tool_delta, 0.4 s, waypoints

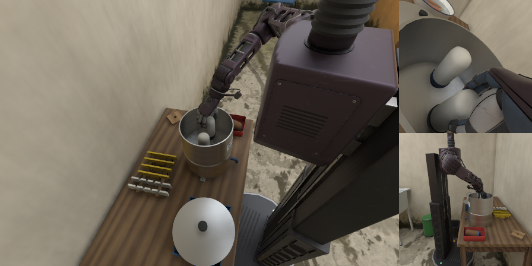R -4 590 540, 1 100 0, -76 0 -64, 41, tips 13 14 104, 18 67 105, 4 68 106, -11 61 102, -23 62 92. Base. Camera 810, -6 77 63, 100 8 0

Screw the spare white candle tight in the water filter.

R500501500500499547503t500497500i500502500m500502500r500503500l500502500 B500500500
